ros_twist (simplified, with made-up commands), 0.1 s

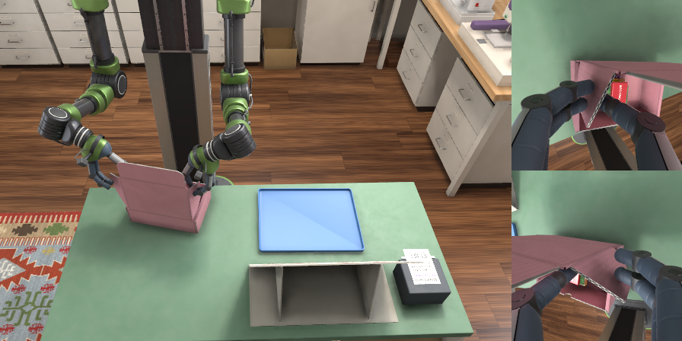R 487 -112 1047, 30 35 -89, -4 -92 -38, 39, tips 0 -29 146, 12 28 147, -12 27 146. L 519 127 1038, 13 -35 -93, -30 -90 30, 0, tips 0 3 143, 12 -11 146, -12 -17 146. Base. Camera 1308 270 1971, -68 4 -74, 4 100 1

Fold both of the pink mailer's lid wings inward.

right_twist: {linear: {x: 0.007, y: -0.001, z: -0.003}, angular: {x: 0.05, y: 0.08, z: -0.30}}
right_gripper: {position: 0.039}
right_thumb: {thumb_x: 0.000, thumb_y: 0.000, thumb_z: 0.000}
right_index: {index_x: 0.000, index_y: 0.000, index_z: 0.000}
right_middle: {middle_x: 0.000, middle_y: 0.000, middle_z: 0.000}
left_twist: {linear: {x: 0.003, y: 0.004, z: -0.001}, angular: {x: -0.01, y: 0.03, z: 0.13}}
left_gripper: {position: 0.000}
left_thumb: {thumb_x: 0.000, thumb_y: 0.000, thumb_z: 0.000}
left_index: {index_x: 0.000, index_y: 0.000, index_z: 0.000}
left_middle: {middle_x: 0.000, middle_y: 0.000, middle_z: 0.000}
cmd_vel: {linear: {x: 0.000, y: 0.000}, angular: {z: 0.00}}
